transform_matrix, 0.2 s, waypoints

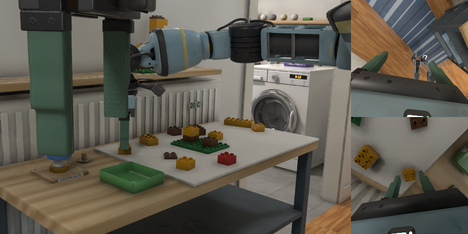R 635 -353 838, 0 0 -100, -29 96 0, 48. L 464 317 1042, 0 0 -100, 0 -100 0, 110. Base. Camera 354 602 1103, 16 -97 -20, -99 -16 3
right matrix: -0.958 -0.288 0.004 0.635 -0.288 0.958 0.002 -0.353 -0.004 0.001 -1.000 0.838; gripper: 0.048
left matrix: 1.000 0.001 0.000 0.464 0.001 -1.000 -0.001 0.317 0.000 0.001 -1.000 1.042; gripper: 0.110
base: 0.000 0.000 0.000

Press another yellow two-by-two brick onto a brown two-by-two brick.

right matrix: -0.958 -0.288 0.005 0.635 -0.288 0.958 0.002 -0.353 -0.005 0.000 -1.000 0.829
